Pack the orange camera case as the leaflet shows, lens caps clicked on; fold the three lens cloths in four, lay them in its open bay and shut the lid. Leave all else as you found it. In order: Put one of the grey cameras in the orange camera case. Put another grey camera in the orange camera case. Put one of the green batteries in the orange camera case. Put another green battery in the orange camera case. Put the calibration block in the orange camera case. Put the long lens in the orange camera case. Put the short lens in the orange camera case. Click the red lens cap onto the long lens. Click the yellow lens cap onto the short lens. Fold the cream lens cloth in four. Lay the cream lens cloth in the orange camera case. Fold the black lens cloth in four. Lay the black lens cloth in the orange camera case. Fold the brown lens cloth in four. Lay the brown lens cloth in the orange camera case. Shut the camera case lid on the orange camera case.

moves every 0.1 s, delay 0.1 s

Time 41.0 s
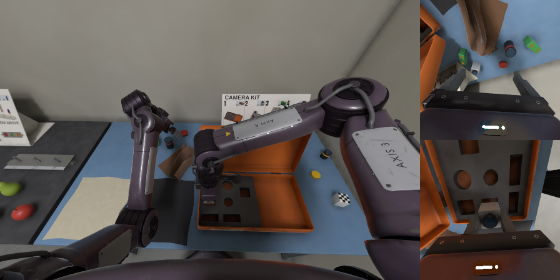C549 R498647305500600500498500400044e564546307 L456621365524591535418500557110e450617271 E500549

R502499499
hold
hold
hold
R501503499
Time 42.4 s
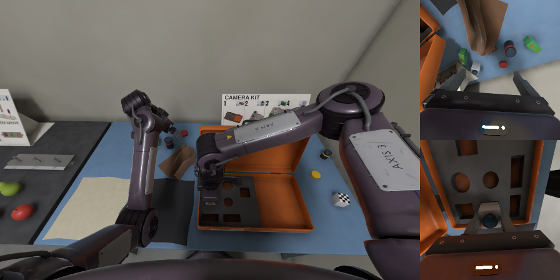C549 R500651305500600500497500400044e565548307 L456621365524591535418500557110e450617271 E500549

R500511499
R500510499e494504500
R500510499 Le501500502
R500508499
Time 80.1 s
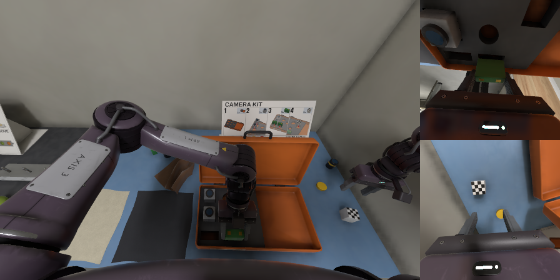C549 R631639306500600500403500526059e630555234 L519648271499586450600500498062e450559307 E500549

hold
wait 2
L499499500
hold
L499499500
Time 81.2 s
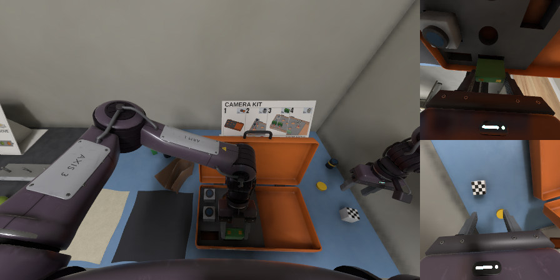C549 R631639306500600500403500526059e630555235 L519649271499586450600500498062e450559307 E500549

L499511498
L499511499
L500511498
L499510499
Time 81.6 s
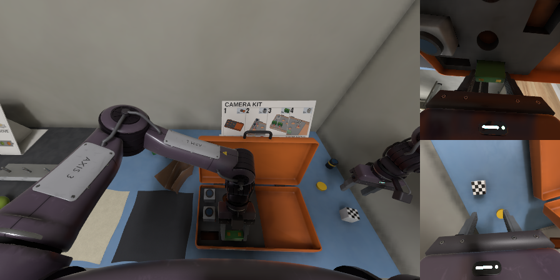C549 R631639306500600500403500526059e630555235 L519654271499586450600500498062e451561307 E500549

L498509499
L499507499
L500503499
L499503499
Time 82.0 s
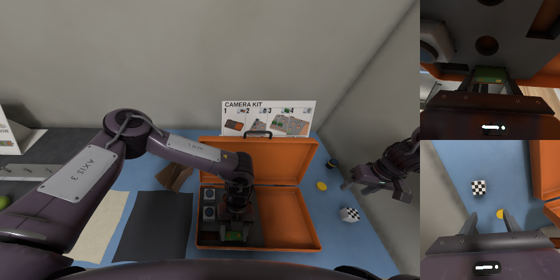C549 R631639306500600500403500526059e630555235 L519657271499586450600500498062e452563307 E500549

hold
hold
L499502499500499500510
L499501499500499500508
L499501499500500500500
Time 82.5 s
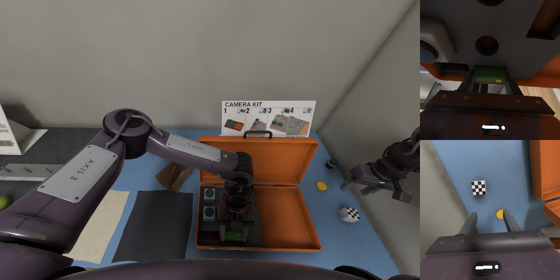C549 R631639306500600500403500526059e630555235 L519657271499586450600500498062e452563307 E500549

hold
hold
hold
hold
L499492500
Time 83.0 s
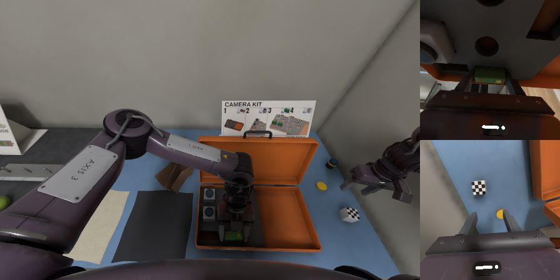C549 R631639306500600500403500526059e630555235 L519657271499586450600500498070e452564307 E500549

L499483501
L499475502
L498470503
L494470504
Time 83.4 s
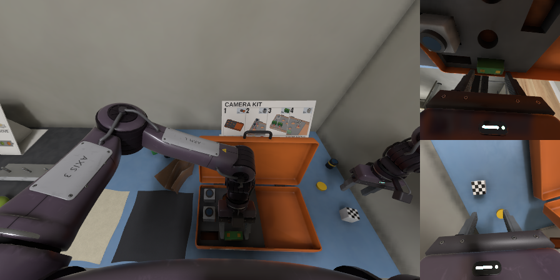C549 R631639306500600500403500526059e630555235 L519649272499586450600500498070e451560307 E500549

L488473505501499500500
L477481508504498500500
L466489511506497501500
L459494513507496501500e461485499
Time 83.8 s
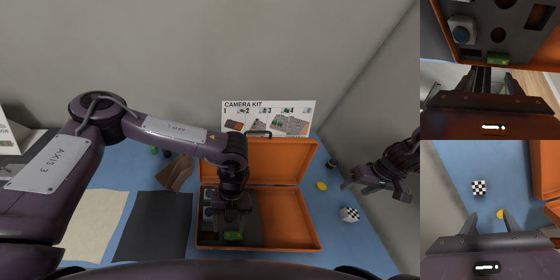C549 R630639306500600500403500526059e629555235 L509639276500589455600500501070e438552308 E500549

L455497514508496501500
L454498514508496501500
L454498514508496501500
L454498515508496501500
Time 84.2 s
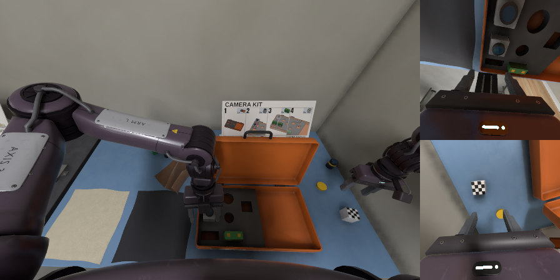C549 R631639306500600500403500526059e630555235 L492638282502593465600501507070e424548305 E500549

L455498516508496501500
L457499518508496501500
L460499521507496500500e467491479
L463499524507495501500
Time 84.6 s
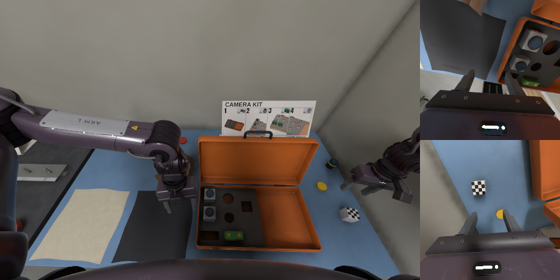C549 R631639306500600500403500526059e630555235 L473637290503597476599500514070e405544297 E500549

L466499527507495501496
L469500530505495501500
L471500533503495501492
L473500536503495501500
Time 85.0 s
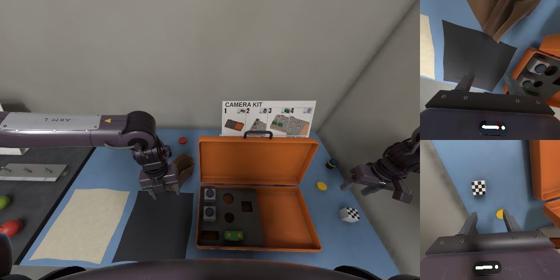C549 R631639306500600500403500526059e630555235 L457637305503599485597500522062e392542287 E500549

L476500539503495502497
L478501541503495502500e503496503
L480501543503495501497e507496506
L480500543504495501500e508499507
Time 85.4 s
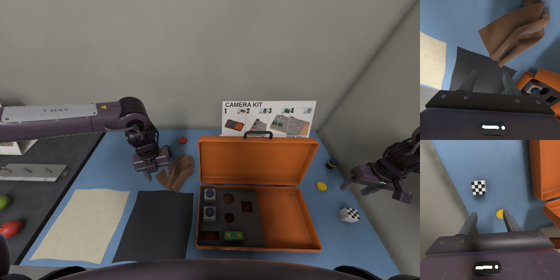C549 R631639306500600500403500526059e630555235 L448638321502599489596501529056e392542287 E500549

L479501542503495501496e509500508
L479501543503494501500
L480501543504494501497
L480501543504495501500
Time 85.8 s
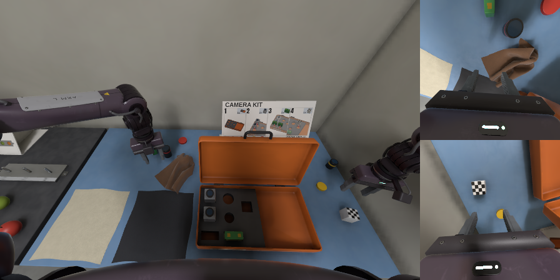C549 R631639306500600500403500526059e630555234 L438638343502600494592501538049e397542291 E500549

L480500542504495501497
L481501539503495501500
L482503536503496501500
L485506529502497501500
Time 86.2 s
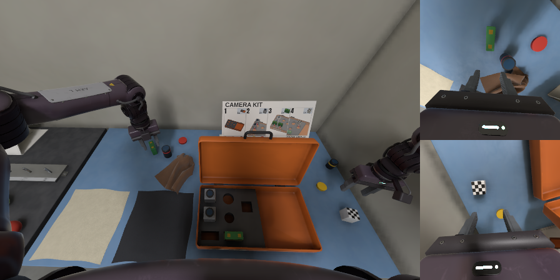C549 R631639306500600500403500526059e630555234 L431639360501600498590500544046e402543295 E500549

L487509522502498501500
L488513518
L489515515
L491513510
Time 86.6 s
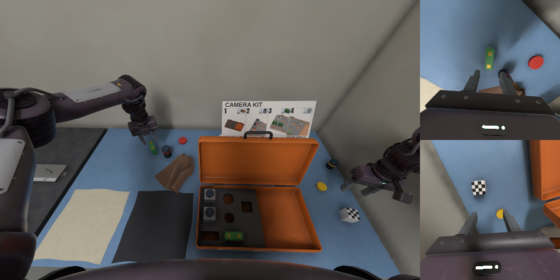C549 R631639306500600500403500526059e630555234 L425644370500600500589500546046e410548300 E500549

L494509507
L496504503
L498501499
hold
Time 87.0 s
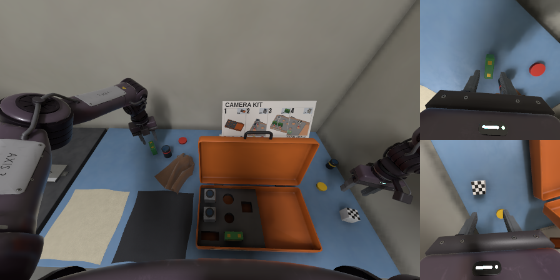C549 R631639306500600500403500526059e630555234 L423648373500600500589500546046e415552302 E500549

hold
hold
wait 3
L499500497
hold
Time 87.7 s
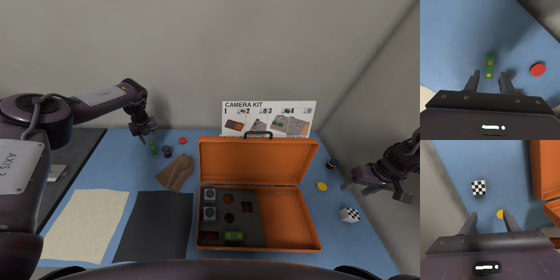C549 R631639306500600500403500526059e630555234 L423648373500600500589500546046e415552303 E500549

L499499498
hold
L499503498500500499496
L499511498
L499518499500500500494
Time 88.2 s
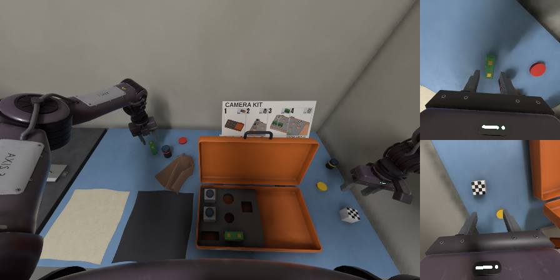C549 R631639306500600500403500526059e630555234 L423648373500600500589500546046e415552302 E500549

L499521499
L500519498
L499515498
L499510498
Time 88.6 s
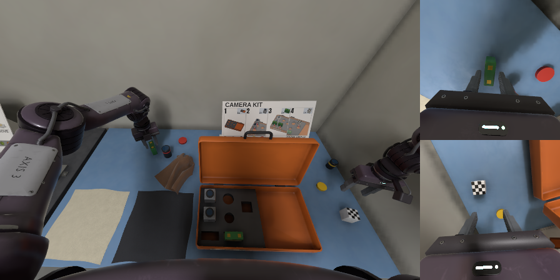C549 R631639306500600500403500526059e630555234 L423657373500600500589500546040e418558303 E500549

hold
hold
hold
hold
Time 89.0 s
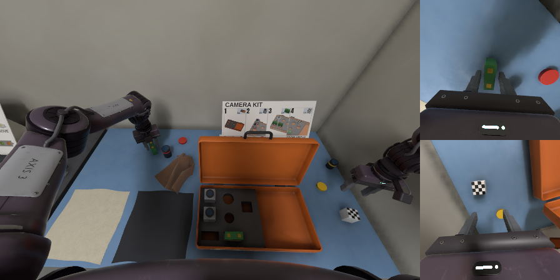C549 R631639306500600500403500526059e630555234 L423660373500600500589500546040e419560304 E500549

L499499498500500500460
hold
hold
hold
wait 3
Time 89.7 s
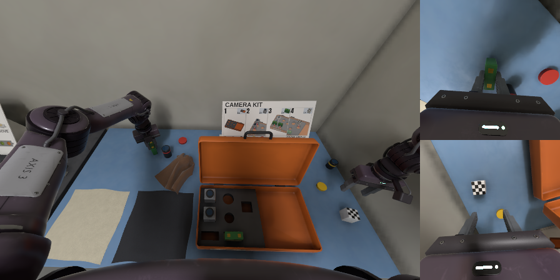C549 R631639306500600500403500526059e630555234 L423660373500600500589500546024e419560304 E500549

hold
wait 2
L499492498
L499484497
L499475495
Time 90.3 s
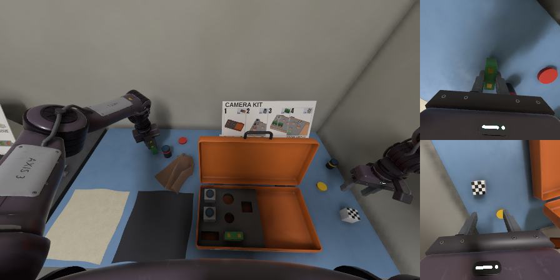C549 R631639306500600500403500526059e630555234 L423658373500600500589500546024e418559303 E500549

L499469492
L501467491e490477496
L502470488500499500500
L505476481500496500500
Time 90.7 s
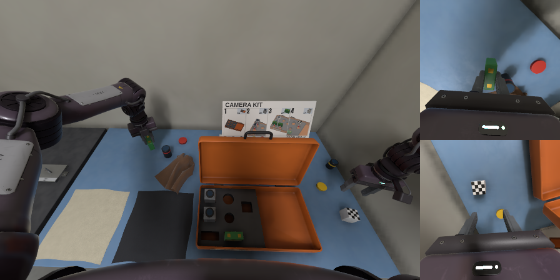C549 R631639306500600500403500526059e630555234 L424645370500600500589500546024e412550301 E500549

L509483473499492499500
L513490465499489499500
L517496459500488500500
L519498456500488500500
